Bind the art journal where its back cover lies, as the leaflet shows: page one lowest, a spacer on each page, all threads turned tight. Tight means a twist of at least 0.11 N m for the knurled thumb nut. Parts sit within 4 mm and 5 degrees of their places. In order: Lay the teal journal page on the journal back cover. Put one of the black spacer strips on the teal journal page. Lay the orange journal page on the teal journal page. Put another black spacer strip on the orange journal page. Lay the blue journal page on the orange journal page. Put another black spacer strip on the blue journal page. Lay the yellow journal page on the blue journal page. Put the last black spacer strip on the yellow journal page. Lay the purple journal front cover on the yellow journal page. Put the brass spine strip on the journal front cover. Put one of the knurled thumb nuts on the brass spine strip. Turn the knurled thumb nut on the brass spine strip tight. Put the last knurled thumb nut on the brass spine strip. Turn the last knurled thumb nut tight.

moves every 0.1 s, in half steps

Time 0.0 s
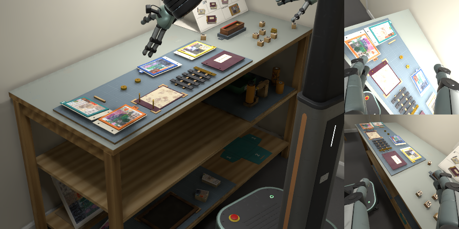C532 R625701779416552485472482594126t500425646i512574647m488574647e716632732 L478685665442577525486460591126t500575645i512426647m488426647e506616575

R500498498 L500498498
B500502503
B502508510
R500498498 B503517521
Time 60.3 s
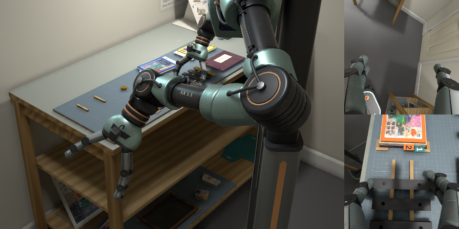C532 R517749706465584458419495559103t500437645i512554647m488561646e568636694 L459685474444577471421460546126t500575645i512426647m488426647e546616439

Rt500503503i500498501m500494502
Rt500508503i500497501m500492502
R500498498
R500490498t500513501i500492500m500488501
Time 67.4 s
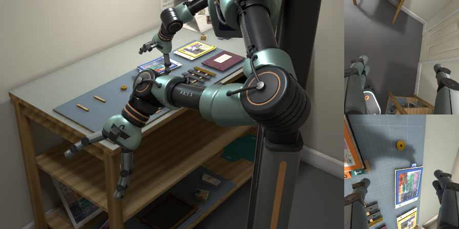C532 R484733715474591532432459562126t500427645i512572647m488572647e564634697 L458685474444577471421460546126t500575645i512426647m488426647e546616439

R506498588469508478500
R505502579471506478500
R506510572471506478500
R506518561471506478500
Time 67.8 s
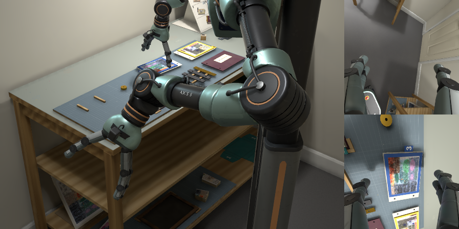C532 R485735731490599513431484571126t500427645i512572647m488572647e553632701 L458685474444577471421460546126t500575645i512426647m488426647e546616439

R504520547478504483500
R502520527486502488500
R505512511
hold
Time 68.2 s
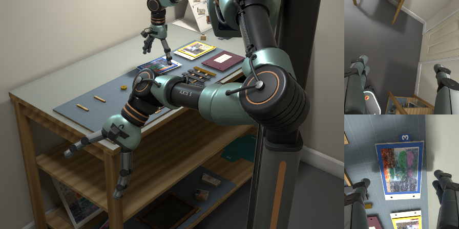C532 R486739738499600500432499573126t500427645i512572647m488572647e542640697 L458685474444577471421460546126t500575645i512426647m488426647e546616439

hold
hold
hold
hold
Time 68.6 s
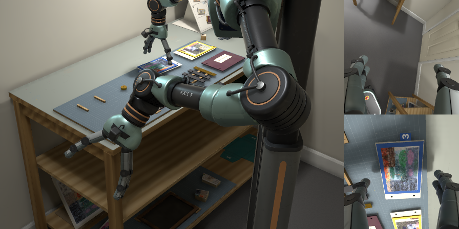C532 R486738738499600501432499573126t500427645i512572647m488572647e543640697 L459685474444577471421460546126t500575645i512426647m488426647e546616439

R502520500
R502540500
R502548498
R502542498
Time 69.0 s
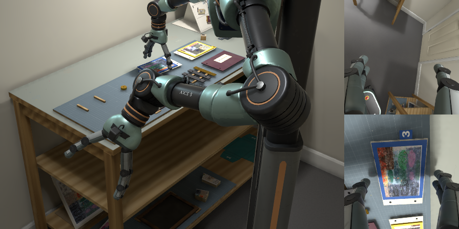C532 R486745738499600501432499573126t500427645i512572647m488572647e538644694 L458685474444577471421460546126t500575645i512426647m488426647e546616439

R502530498
R502518498
R502508498
R502502500500500500500
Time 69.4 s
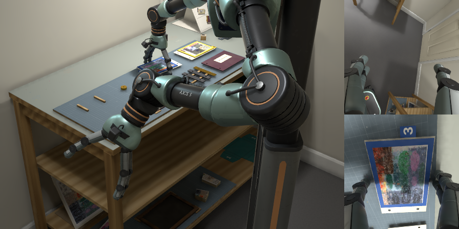C532 R486750738499600501432499573126t500427645i512572647m488572647e534647691 L458685474444577471421460546126t500575645i512426647m488426647e546616439

hold
hold
Rt500505500i500496500m500496500
R504498501t500513500i500488500m500488500
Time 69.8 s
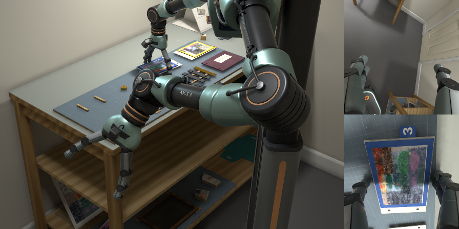C532 R486750738499600501432499573124t500428645i512570647m488570647e534647691 L458685474444577471421460546126t500575645i512426647m488426647e546616439

hold
Rt500511500i500489499m500489499
Ri500489500m500489500
Rt500499502i500499501m500499501
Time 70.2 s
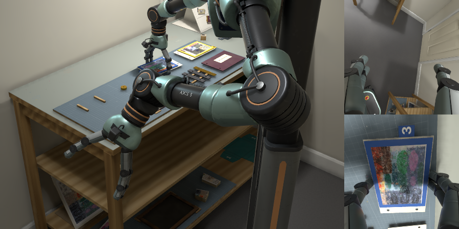C532 R487750738499600501432499573107t500435644i512559646m488559646e534647691 L458685474444577471421460546126t500575645i512426647m488426647e546616439

Rt500504503i500497502m500497502
Rt500510504i500496502m500496502
hold
Rt500511501i500492500m500492500
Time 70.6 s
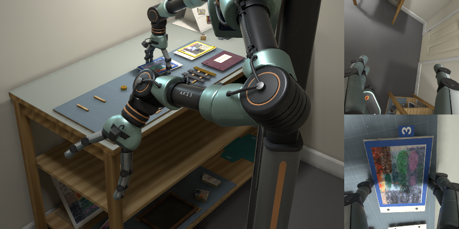C532 R487749738499600501432499573107t500436647i512560647m488560647e534647691 L458685474444577471421460546126t500575645i512426647m488426647e546616439

hold
hold
R502490500
R502476498502496500500i500493501m500493501
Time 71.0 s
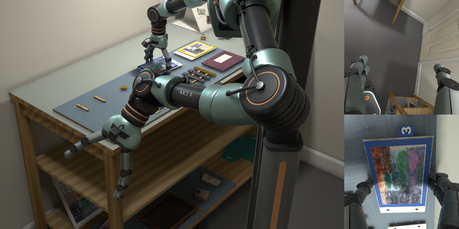C532 R487749738499600501432499573107t500436646i512559647m488559647e535647692 L458685474444577471421460546126t500575645i512426647m488426647e546616439

R503456492502484500500
R505444480500468500500
R509454467498446500500
R510472453498426500500
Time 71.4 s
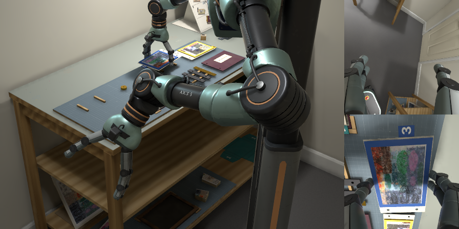C532 R487740733499600501414499551106t500436646i512559647m488559647e545640697 L458685474444577471421460546126t500575645i512426647m488426647e546616439

R511490447498416500500
R512496445500412500500
R509498447500412500500
R512498445500410498500
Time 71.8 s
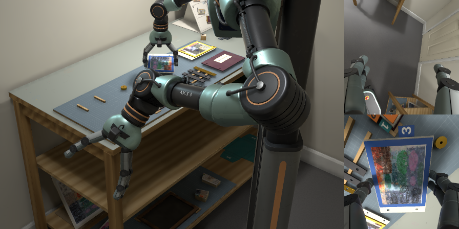C532 R489739722499600501400499491106t500436646i512559647m488559647e552638698 L458685474444577471421460546126t500575645i512426647m488426647e546616439

R511498447498410498500
R511498447498412500500
R511498447498412500500
R512500445500410500500
